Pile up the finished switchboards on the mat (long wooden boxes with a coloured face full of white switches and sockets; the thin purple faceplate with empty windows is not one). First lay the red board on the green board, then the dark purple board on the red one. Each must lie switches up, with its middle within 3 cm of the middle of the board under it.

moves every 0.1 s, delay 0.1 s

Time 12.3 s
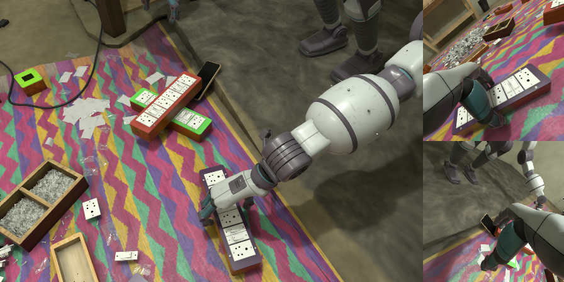C552 R454645507499600500586501448103t521496653i530619655m506619655e493568603 L511695345500600500595500531084t522495653i530390654m506391654e628598404

L501507500t500495500i500506500m500505500
L500502500t500497500i500505500m499500500
Lt500491500i500507500m500503500
Lt501477498i500515499m500507499
Lt502464495i500523498m500512498
hold
Lt502463494i499525497m500514498
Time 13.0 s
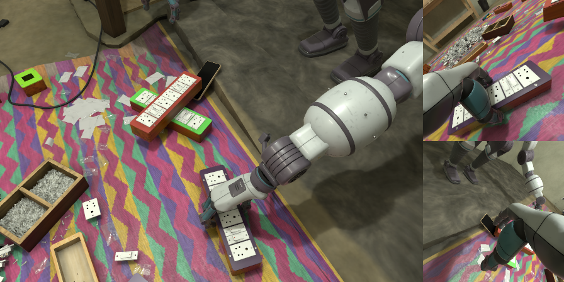C552 R454645507499600500586501448103t521496653i530619655m506619655e493568603 L511698345500600500595500531070t521486653i530396655m506396654e626598404

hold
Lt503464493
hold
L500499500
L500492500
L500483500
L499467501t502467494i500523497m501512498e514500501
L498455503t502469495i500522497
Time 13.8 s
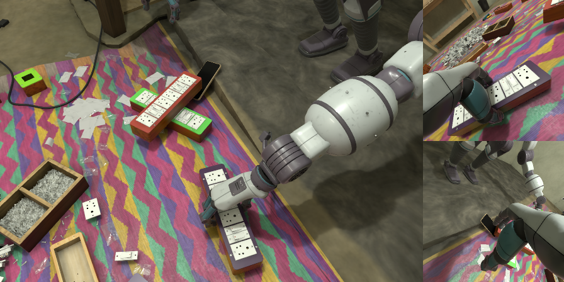C552 R454646507499600500586501448103t521496653i530619655m506619655e493568603 L511695345500600500595500531069t522486653i529397655m505396655e627598404

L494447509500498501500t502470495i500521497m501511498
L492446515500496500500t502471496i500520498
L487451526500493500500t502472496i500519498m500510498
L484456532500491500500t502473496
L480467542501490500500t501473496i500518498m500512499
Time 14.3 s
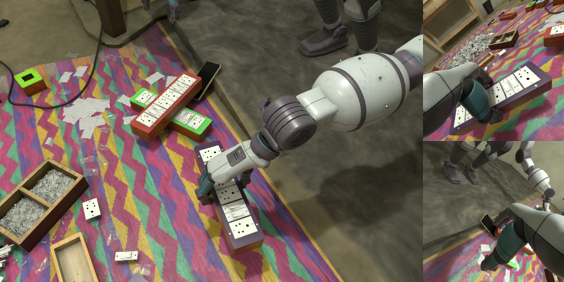C552 R454645507499600500586501448103t521496653i530619655m506619655e493568604 L508671351500600499593501536063t522483653i530400654m506398654e635599407

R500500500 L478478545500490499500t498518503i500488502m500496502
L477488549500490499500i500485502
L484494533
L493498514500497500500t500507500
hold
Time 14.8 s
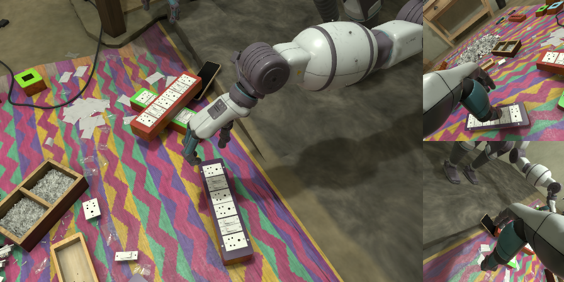C552 R454645507499600500586501448103t521496653i530619655m506619655e493568603 L498660372500600500586500551059t521481654i530402655m506401655e628606424

R500500500 L500501500
hold
R500500500 L501501499t500502500i500499500m500499500
L503504494500502500500t500505500i500495500m500495500
L506509488500504500500t500508500i500492500m500492500
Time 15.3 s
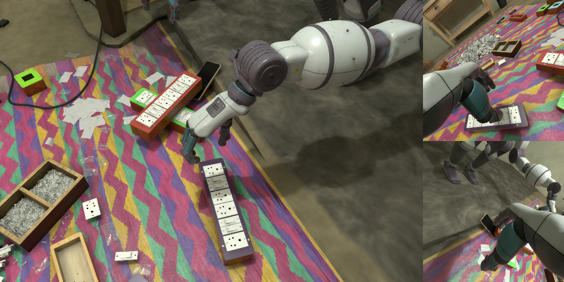C552 R454645507499600500586501448103t521496653i530619655m506619655e493568604 L498660372500600500586500551063t521484653i530400655m506400655e628606425

L510516480500507500500t500510500i500490500m500490500
R500500500 L513522475500509500500t500511500i500490500m500490500
L516527469500510500500t500511500i500489500m500489500
L517530468501511500500t500509500i500492500m500491500
L516530471501511500500i500495500
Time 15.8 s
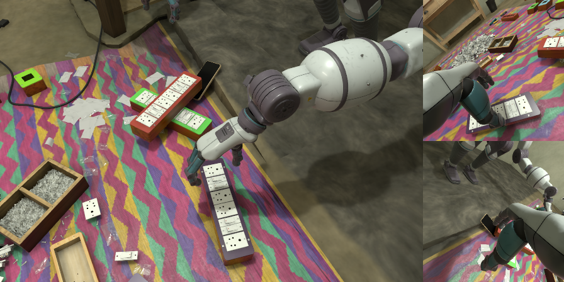C552 R454645507499600500586501448103t521496653i530619655m506619655e493568604 L504670360500600500592500539095t521500653i530384655m506384655e632602414

L512527476500510501500
L507522485500507501500
R500500500 L505516492500504500500
L502508497500502500500
hold
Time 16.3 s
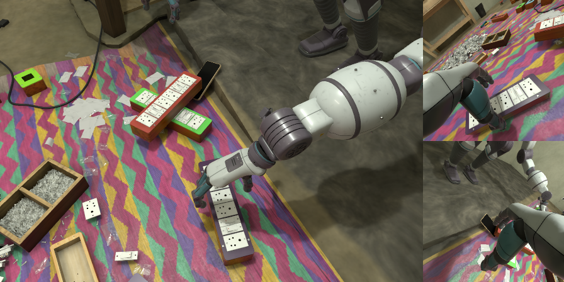C552 R454645507499600500586501448103t521496653i530619655m506619655e493568604 L509682352500600500596500526102t521504653i530381655m506381655e633597403

hold
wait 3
L499500501
hold
hold
hold
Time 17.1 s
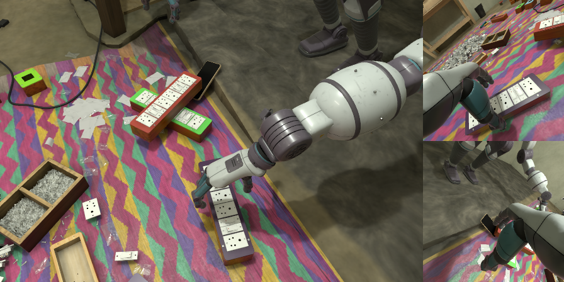C552 R454645507499600500586501448103t521496653i530619655m506619655e493568604 L509682352500600500597500526102t521504653i530381655m506381655e633597403

L500506500t500498500i500502500m500502500
L500513500m500500499
L501522500t501486501i500509501m500504499
L501526500t500499500i500502500m500502500
L501527500t500498499i500503499m500505500
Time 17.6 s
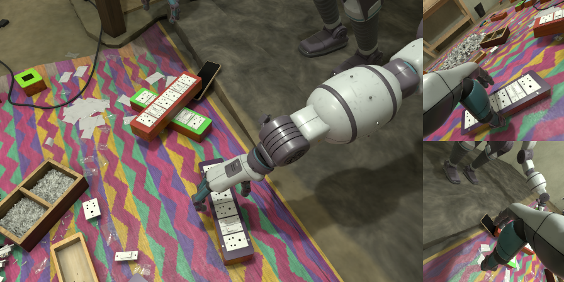C552 R454645507499600500586501448103t521496653i530619655m506619655e493568604 L509688351500600500597500526090t522496654i530386655m506383654e631597403

L500523500t500498499i500504499m500507500
L500517500t500492500i500508500m500510500
L500513501t500491500m500510500
L500507500t500496500i500506500m500505500
Lt500497500i500505500m500499500
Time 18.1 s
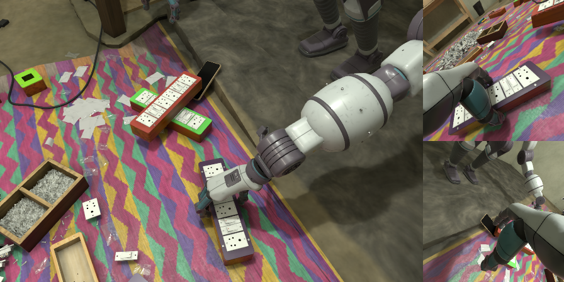C552 R454645507499600500586501448103t521496653i530619655m506619655e493568604 L509698352500600500597500526074t522489653i530394655m506394654e627598404

Lt500499500i500501500m500501500
Lt500484499i500509500m500506500
Lt501471497i500518499m500511499
Lt502464494i499523497m500512498
hold
Lt503463494i500524497m500514498
Li500524497
Lt503464493
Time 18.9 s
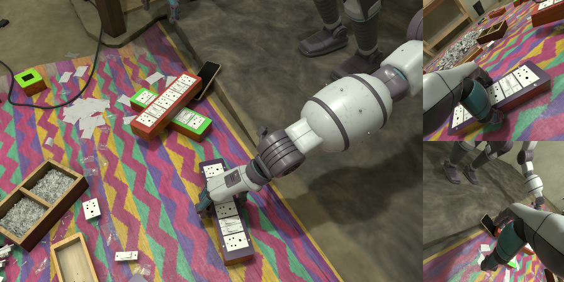C552 R454645507499600500586501448103t521496653i530619655m506619655e493568604 L509698351500600500597500526069t521487653i530397655m506396654e626598404

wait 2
L500492500t502466494i500523497m501513498
L500481501t502467495i500522498
L498465501t502469495i499520498m500512498
L497452504500499500500t502471496i499519498m500511498
L493445510500496500500t502472496
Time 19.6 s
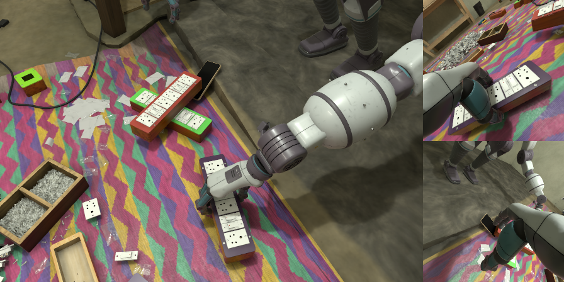C552 R454645507499600500586501448103t521496653i530619655m506619655e493568604 L509691352500600500597500526069t522487653i530397655m506396655e630598404

L491445518500494500500i500518498
L486450527500492500500t502473496
L482457535500490500500
L478467544501488500500t501471496i500519498e485519542
L476476549500487500500e479520548
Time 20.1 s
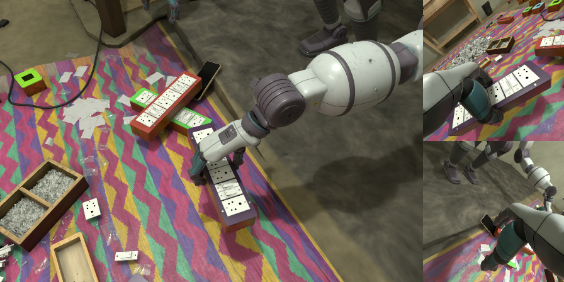C552 R454645507499600500586501448103t521496653i530619655m506619655e493568604 L504666362500600500593500537070t522487653i530397655m506396655e634601411

L474486553500488500500t501469496i499520498m500512498e475519552
L473492553499488500500e474516549
L472496554500488499500t502468495i499521498e477509532
L473498555500488499500t502466494i500522497e481503512
L473498554500488500500t502465494m500513498e481499499
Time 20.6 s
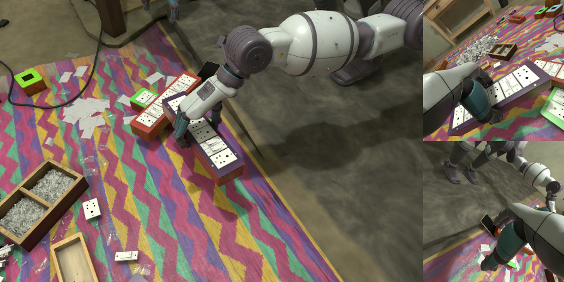C552 R454646507499600500586501448103t521496653i530619655m506619655e493568603 L491660387500600500583500556070t522487653i529397655m506396655e623609433

L474500555500488500500e479498496
L473498553500488500500e473497493
L474499554500488500500e469496493
L474499553500488500500t502467495m501512498e465495493
L475500553500489500500e461494498
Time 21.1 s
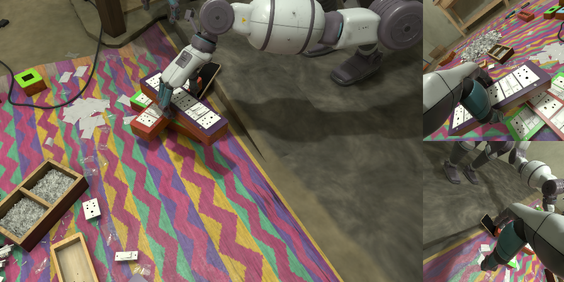C552 R454646507499600500586501448103t521496653i530619655m506619655e493568604 L477660414500600500569500573069t522487653i530397655m505397655e611608431

L476503549500489500500e462496513
L478508544501490500500t502468495i499520498e467499528
L485513531501492500500e477501529
L492514518500494500500e487501520
L497509506
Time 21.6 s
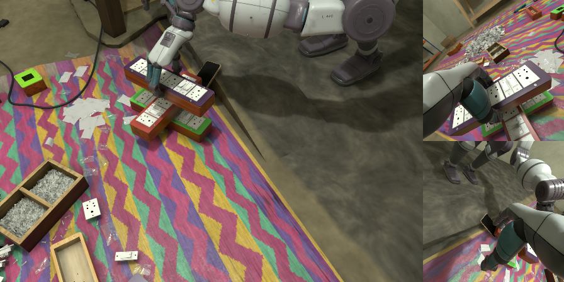C552 R454646507499600500586501448103t521496653i530619655m506619655e493568603 L465663436500600500554500584070t522487653i530397655m506397655e594607438

L499502502
hold
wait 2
L500499500
hold
L500499499
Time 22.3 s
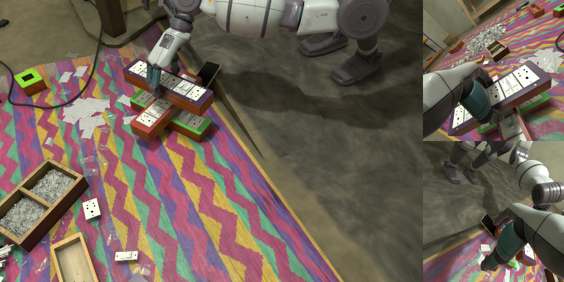C552 R454645507499600500586501448103t521496653i530619655m506619655e493568604 L464666438500600500552500586070t522487653i530397655m506397655e593607441

hold
hold
L500498500
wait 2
L499506500
L498512500500499499500
L498515500
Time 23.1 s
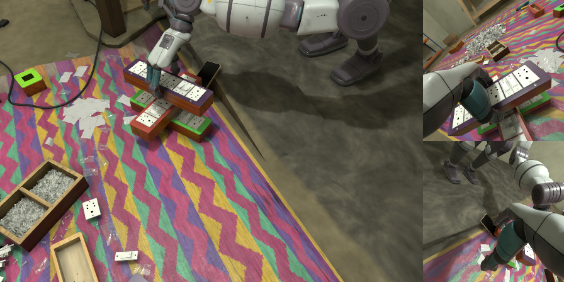C552 R454645507499600500586501448103t521496653i530619655m506619655e493568604 L464667438500600500552500586070t522487653i530397655m506397655e593607441

L498512500500500499500
L499509500
L499506500
hold
hold
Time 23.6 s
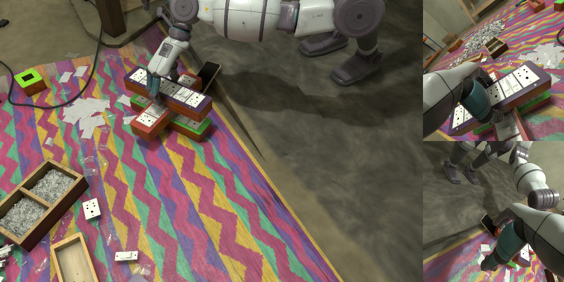C552 R454645507499600500586501448103t521496653i530619655m506619655e493568604 L463673438502600500551499586070t522487653i530397655m506397655e591606442

hold
L501500500t501475497i500516498m500509498
Lt500492500i500505500m500503500
L500499500t500501500i500499500m500499500
hold
